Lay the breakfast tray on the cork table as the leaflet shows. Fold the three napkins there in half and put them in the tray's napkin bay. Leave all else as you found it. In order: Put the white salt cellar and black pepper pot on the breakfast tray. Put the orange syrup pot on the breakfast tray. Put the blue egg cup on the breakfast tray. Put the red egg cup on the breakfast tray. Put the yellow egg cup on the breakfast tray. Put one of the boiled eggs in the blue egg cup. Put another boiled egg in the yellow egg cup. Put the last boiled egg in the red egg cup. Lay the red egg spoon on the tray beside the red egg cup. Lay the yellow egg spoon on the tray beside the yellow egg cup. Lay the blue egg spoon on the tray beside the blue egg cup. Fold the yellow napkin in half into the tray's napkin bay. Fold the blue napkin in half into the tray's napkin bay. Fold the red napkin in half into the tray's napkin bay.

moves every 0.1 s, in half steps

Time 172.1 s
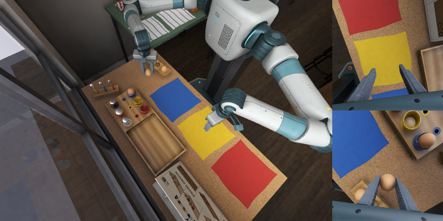C565 R474695411501600501400501509043e454638492 L563680317500600501415500447066e643622290

R465490401
R465490401500502503500
R466490403
R464492404
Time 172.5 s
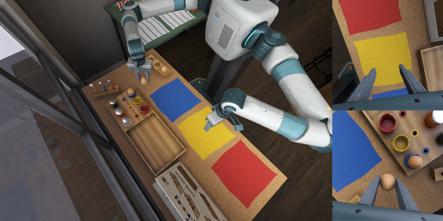C565 R469694394501600501400501510043e455637477 L563680317500600501415500447066e643622290

R464492404497500502500
R466492406
R468496411
R470502422
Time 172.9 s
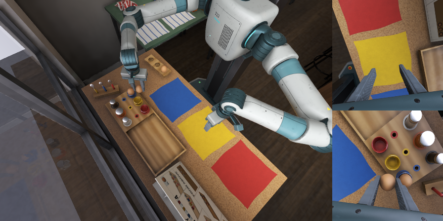C565 R463693378500600501400500510043e459635462 L563680317500600501415500447066e643622290

R477518440e524498439
R483532458
R490540477
R496538491
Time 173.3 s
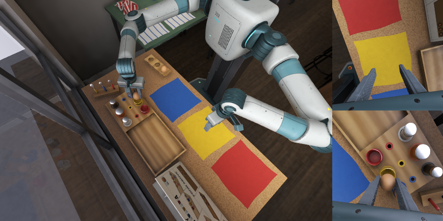C565 R459698369500600501400500510043e462635454 L563680317500600501415500447066e643621290

R499528498
R500518503
hold
hold
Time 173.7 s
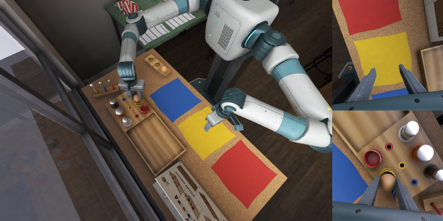C565 R459702369500600500400500510043e463638454 L563680317500600501415500447066e643621290

hold
hold
R501502502
R501506502
R501510502
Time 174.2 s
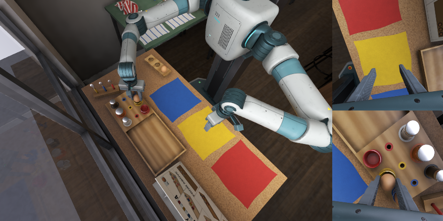C565 R459703369500600500400500510043e463638454 L563680317500600501415500447066e643621290

R502512503
R502512503
R502510503
R500506503
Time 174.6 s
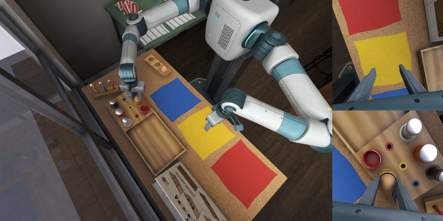C565 R459705369500600500400500510043e463640454 L563680317500600501415500447066e643621290

R500504503
hold
hold
R501498502500500500519
hold
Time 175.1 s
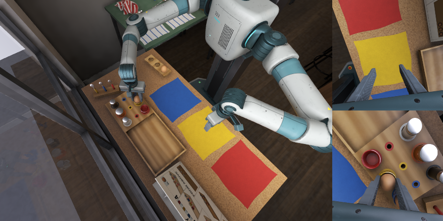C565 R459705369500600500400500510044e463640454 L563680317499600501415500447066e643621290

hold
hold
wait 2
R501494504
R501486504
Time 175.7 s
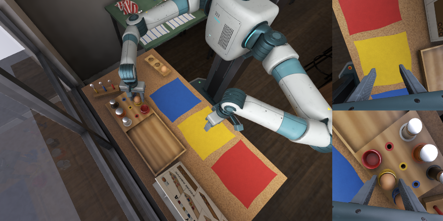C565 R459705369500600500400500510062e463640454 L563680317500600501415500447066e643621290

R500474503
R501460502
R502444503
R506434511
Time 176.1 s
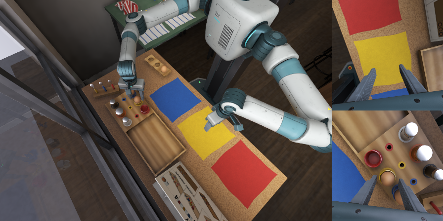C565 R459700368500600500400500510062e463637454 L563680317500600501415500447066e643621290

R517438532
R534452557e478478547
R549476584
R558494599
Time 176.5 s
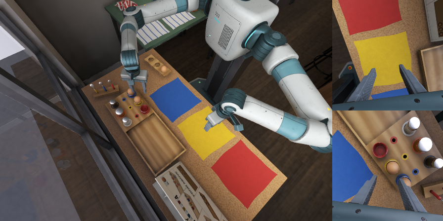C565 R465691378499600500400499510062e459633461 L563680317499600501415500447066e643622290

R563504605
R565508609
R567510610
R567510610
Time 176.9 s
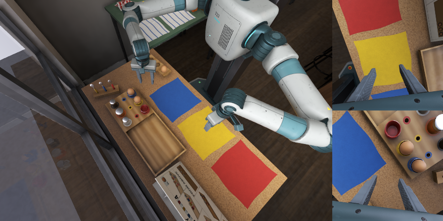C565 R474693393499600499400499510062e455636475 L563680317499600501415500447066e643622290

R567510610
R567510607
R567512607e495510572
R565510609
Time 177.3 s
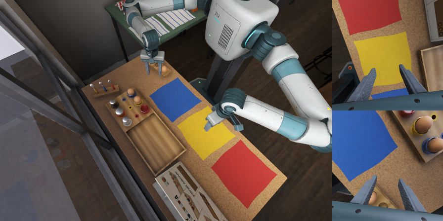C565 R485694410499600499400499510062e454639488 L563680318499600501415500447066e643622290

R567510610
R565514609
R561526599
R552542584
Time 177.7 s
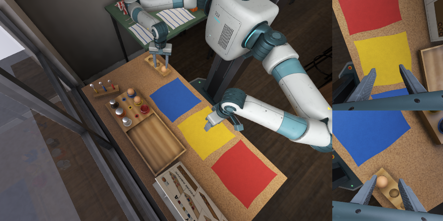C565 R496697430499600499400499510062e454641501 L563680318499600501415500447066e643622290

R535560556
R520570533
R508566514
R504556505
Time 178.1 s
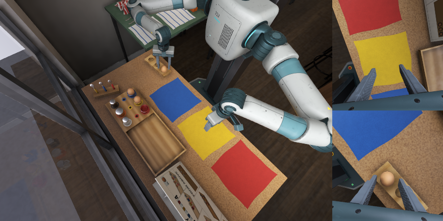C565 R500708435500600500400500510062e456648506 L563680318500600501415500447066e643622290

R501538502500498500500
R502526503
hold
hold
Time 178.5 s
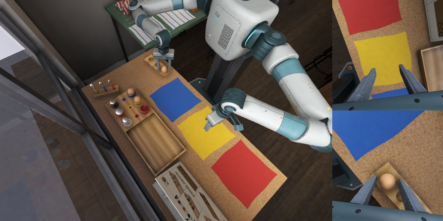C565 R500713435500600500400500509062e457652507 L563680318500600501415500447066e643622290

hold
hold
R501500502500500500497
R501500502500500500496
R501500502500500500497
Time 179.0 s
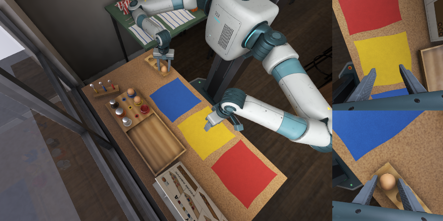C565 R500713435500600500400500509058e457652507 L563680318500600501415500447066e643622290

hold
R500498503500500500497
hold
R500498503498500501497
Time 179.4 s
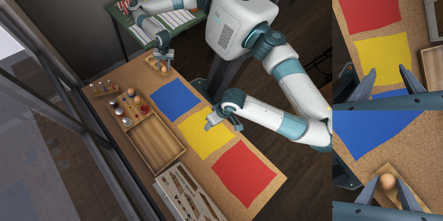C565 R500713435500600501400500509053e457652507 L563680318500600501415500447066e643622290

hold
R501498502500500500497
hold
R501498502500500500497
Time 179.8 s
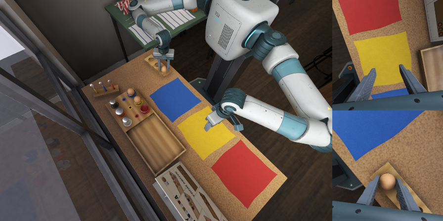C565 R500713435500600500400500509047e457652507 L563680318500600501415500447066e643622290

hold
R501500502500500500497
hold
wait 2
R501496502
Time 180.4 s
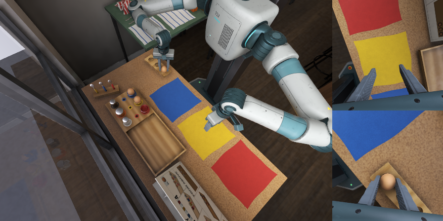C565 R500713435500600501400500509043e457652507 L563680318500600501415500447066e643622290

R501490502
R501480502
R501468502
R501456502
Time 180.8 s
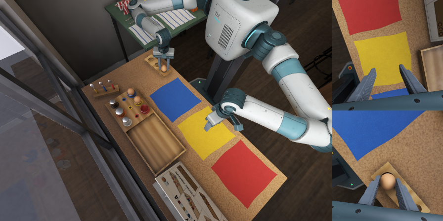C565 R500710435500600501400500509043e456650507 L563680318500600501415500447066e643622290

R500446500
R496440488
R488438471
R482450446
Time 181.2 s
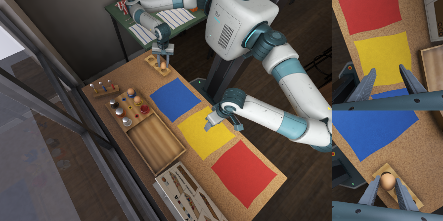C565 R499700432500600500400500509043e455644504 L563680318500600501415500447066e643622290

R473466425
R468480409
R466486403
R466490400
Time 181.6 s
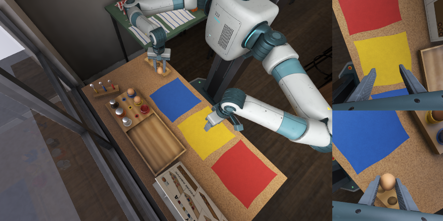C565 R493697417500600501400500509043e454641492 L563680317500600501415500447066e643622290

R466490400
R465490401
R465490401
R463492400496500501500e513486425
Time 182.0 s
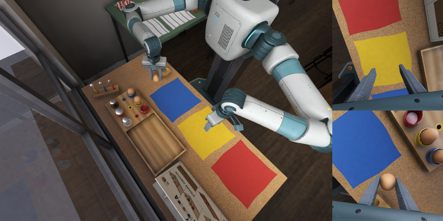C565 R488695402500600501400500509043e455640478 L563680317500600501415500447066e643622290

R463492400
R462492401
R463490400
R463492400
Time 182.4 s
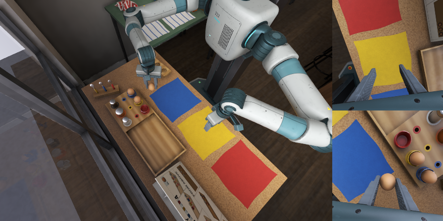C565 R481694383501600500400501509043e458637466 L563680317500600501415500447066e643622290

R465492401
R463492402
R464490404
R466494410
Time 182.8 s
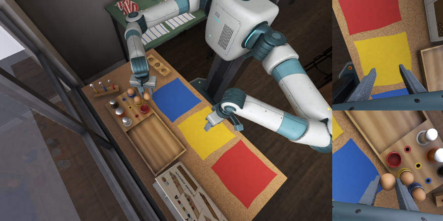C565 R475693366501600500400501509043e463635451 L563680317500600501415500447066e643622290

R471502419
R477518437
R484532457
R490538477
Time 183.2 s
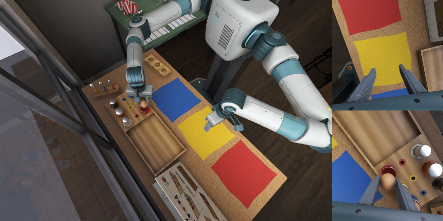C565 R472696356501600500400501509043e469635441 L563680317500600501415500447066e643621290

R494538492
R499528498
R498518501
R501508502
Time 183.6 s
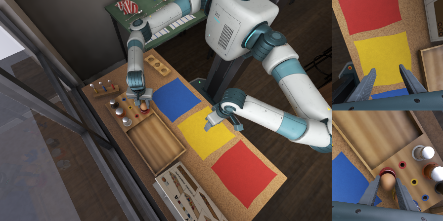C565 R471701354500600500400500509043e470638440 L563680318500600501415500447066e643621290

hold
hold
hold
R500502503
R501506502
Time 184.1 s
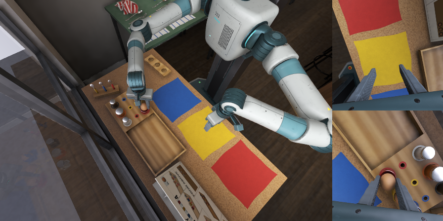C565 R471702354500600499400500509043e470638440 L563680317500600501415500447066e643621290

R501512502
R501512502e504502495
R501512502
R500508503
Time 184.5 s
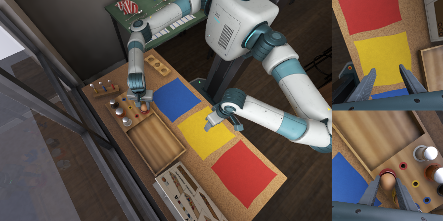C565 R471704354500600499400500509043e470639440 L563680317500600501415500447066e643622290

R501506504
R501504504
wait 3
R501498502500500500517
hold
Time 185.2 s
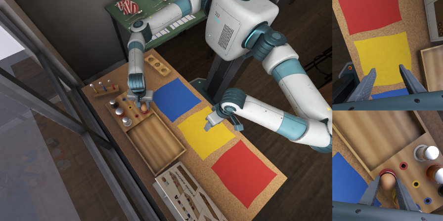C565 R471705354500600500400500509043e470639440 L563680317500600501415500447066e643622290

hold
hold
hold
hold
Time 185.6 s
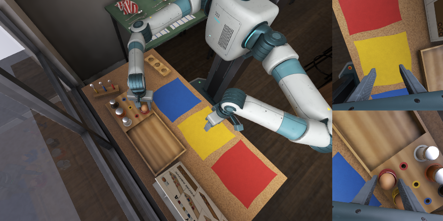C565 R471705354500600500400500509060e470639440 L563680317500600501415500447066e643622290

hold
hold
hold
hold
